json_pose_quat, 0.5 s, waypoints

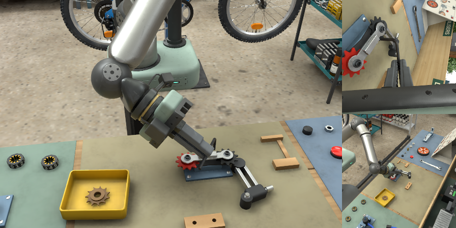R 672 101 970, 47 73 -50, 26 43 86, 4. Base. Camera 1128 -21 1426, -78 10 -62, 13 99 -1
{"arm": {"position": [0.672, 0.101, 0.970], "rotation": [0.144, 0.238, 0.834, 0.477], "gripper": 0.004}, "base": [0.000, 0.000, 0.000]}

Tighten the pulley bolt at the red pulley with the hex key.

{"arm": {"position": [0.676, 0.053, 0.968], "rotation": [0.109, 0.180, 0.847, 0.488], "gripper": 0.000}}
